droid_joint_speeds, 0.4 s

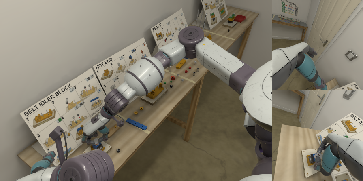R joints 126 38 -114 104 67 -39 41, 759 -36 70, -1 0 -100, 79 61 -1, 4, tips 24 39 133, 27 72 135, 9 56 79. L joints 77 50 -11 129 41 -110 116, 698 343 425, 66 -44 -61, -42 -89 19, 119, tips 21 14 152, 30 -130 154, 6 -130 154. Torso joints 423. Base. Camera 294 543 1017, 31 -69 -65, -91 -41 0

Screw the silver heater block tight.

[-0.13, -0.15, 0.16, 0.15, -0.61, -1.01, 1.65, 1.00, 0.000, 0.000, 0.000, 0.000, 0.000, 0.000, 0.000, 0.000, 0.000, -0.01, 0.00, 0.00, 0.00, 0.00, 0.01, 0.00, 0.00, 0.000, 0.000, 0.000, 0.000, 0.000, 0.000, 0.000, 0.000, 0.000, 0.002, 0.000, 0.000, 0.000]
